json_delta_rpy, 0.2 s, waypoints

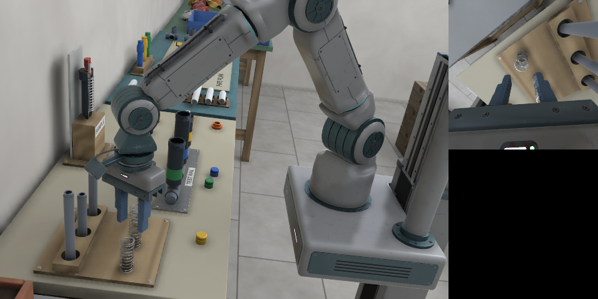R 516 262 936, -1 -1 -100, 86 -51 -1, 40. Camera 390 1003 1469, -3 -90 -44, -99 -2 12

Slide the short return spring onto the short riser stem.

{"arm": {"position": {"x": 4.0, "y": 9.1, "z": -16.2}, "rotation": {"roll": 0.3, "pitch": -0.4, "yaw": 0.0}}}
